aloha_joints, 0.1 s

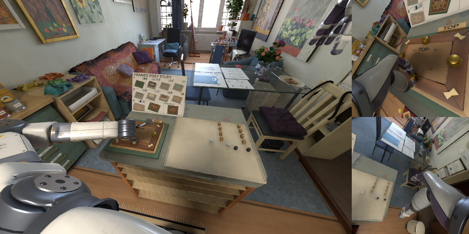R joints 125 30 -80 74 -94 98 -137, 591 -161 543, 0 0 -100, 100 0 0, 96, tips 15 -12 123, 21 106 124, 4 106 125, -13 107 122, -28 104 102. L joints 31 83 -54 130 35 -89 111, 399 430 58, 0 0 -100, -50 -86 0, 16, tips 16 -31 124, 24 -61 125, 6 -62 125, -10 -40 59, -21 -40 54. Torso joints 719. Base. Head 25 41. Camera 126 35 599, 68 32 -66, 42 -91 0
[0.533, 1.448, -0.946, 2.261, 0.610, -1.548, 1.942, 0.17, 0.016, -0.031, 0.124, 0.024, -0.061, 0.125, 0.006, -0.062, 0.125, -0.010, -0.040, 0.059, -0.021, -0.040, 0.054, 2.184, 0.527, -1.405, 1.290, -1.639, 1.707, -2.385, 1.00, 0.015, -0.012, 0.123, 0.021, 0.106, 0.124, 0.004, 0.106, 0.125, -0.013, 0.107, 0.122, -0.028, 0.104, 0.102, 0.719, 0.000, 0.000, 0.000, 0.433, 0.720]

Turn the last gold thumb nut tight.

[0.467, 1.639, -0.985, 2.286, 0.546, -1.088, 1.644, 0.01, 0.017, -0.047, 0.119, 0.022, -0.053, 0.123, 0.006, -0.054, 0.122, -0.010, -0.041, 0.057, -0.021, -0.041, 0.052, 2.185, 0.526, -1.405, 1.289, -1.639, 1.707, -2.385, 1.00, 0.015, -0.012, 0.123, 0.021, 0.106, 0.124, 0.004, 0.106, 0.125, -0.013, 0.107, 0.122, -0.028, 0.104, 0.102, 0.719, 0.000, 0.000, 0.000, 0.433, 0.720]
